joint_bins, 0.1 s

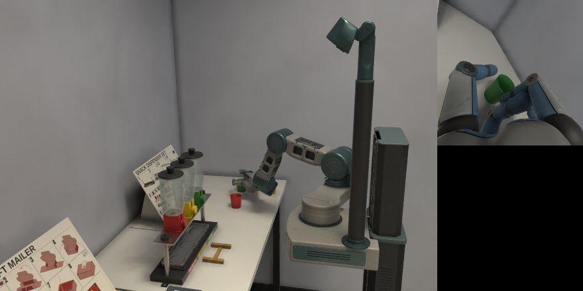R joints 112 -89 71 94 48 -53 137, 472 -544 70, 63 -76 -19, -77 -64 0, 75, tips 0 -47 157, -11 0 122, 0 47 157, 24 0 96. Torso joints 581. Base. Camera 12 1473 851, 27 -92 -28, -96 -27 -4

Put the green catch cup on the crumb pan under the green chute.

127 129 133 124 129 127 129 119 128 128 128 128 128 128 128 128 128 128 128 128 128 128 128 128
